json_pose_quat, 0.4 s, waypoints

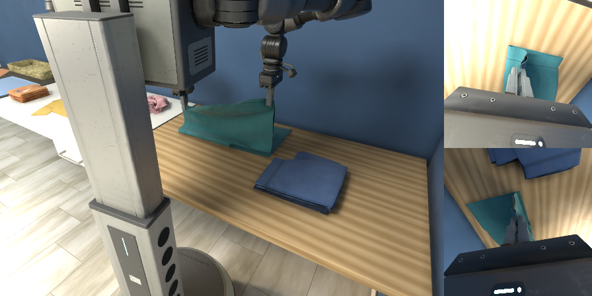R 430 -264 1051, 3 0 -100, -99 14 -3, 3. L 486 163 939, 0 0 -100, 99 -14 0, 4. Base. Camera -551 -500 1460, 77 35 -53, 41 -91 -1
{"right": {"position": [0.430, -0.264, 1.051], "rotation": [0.009, -0.655, 0.755, -0.009], "gripper": 0.003}, "left": {"position": [0.486, 0.163, 0.939], "rotation": [0.001, 0.754, 0.656, 0.000], "gripper": 0.004}, "base": [0.000, 0.000, 0.000]}

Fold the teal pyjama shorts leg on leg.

{"right": {"position": [0.404, -0.260, 1.058], "rotation": [0.004, -0.656, 0.755, -0.008]}, "left": {"position": [0.476, 0.166, 0.941], "rotation": [-0.001, 0.755, 0.655, -0.001], "gripper": 0.005}}
